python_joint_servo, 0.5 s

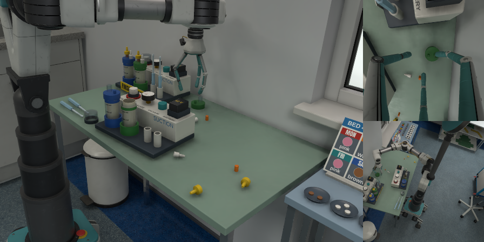R joints 89 23 -100 70 -88 80 -103, 607 -50 890, -1 -1 -100, 87 -50 -1, 76, tips 0 -45 199, 39 22 200, -38 22 199. Torso joints 382. Base. Camera -241 -1096 1394, 55 72 -44, 80 -59 3
arm.servo_j([1.553, 0.401, -1.745, 1.219, -1.540, 1.393, -1.801])
arm.gripper.move(0.076)
arm.move_thumb(0.000, -0.045, 0.199)
arm.move_index(0.039, 0.022, 0.200)
arm.move_middle(-0.038, 0.022, 0.199)
torso.move(0.382)
base.move(0.000, 0.000, 0.000)

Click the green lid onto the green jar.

arm.servo_j([1.508, 0.339, -1.742, 1.049, -1.545, 1.360, -1.904])
arm.move_index(0.038, 0.022, 0.200)
arm.move_middle(-0.038, 0.023, 0.199)
